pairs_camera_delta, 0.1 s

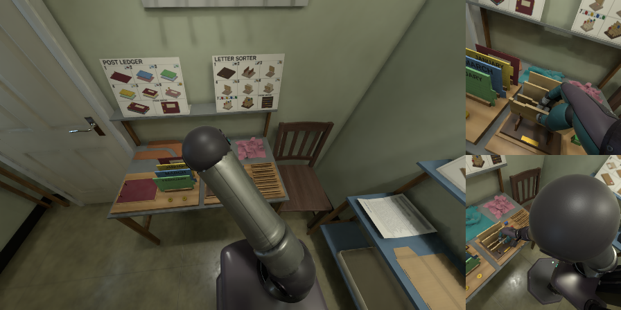R -65 132 841, -42 53 74, -10 -84 54, 2, tips 15 38 125, 24 56 126, 6 55 125, -10 42 59, -22 41 53. Base. Camera 867, 0 -67 -75

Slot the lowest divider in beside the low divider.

position x=+1 y=+5 z=+5 rotation rx=+0.3 ry=-1.2 rz=-0.1 grip=-2 thumb thumb_x=+1 thumb_y=+7 thumb_z=-2 index index_x=-1 index_y=-3 index_z=-1 middle middle_x=+0 middle_y=-3 middle_z=-1 ring ring_x=+0 ring_y=+0 ring_z=+0 little little_x=+0 little_y=+0 little_z=+0
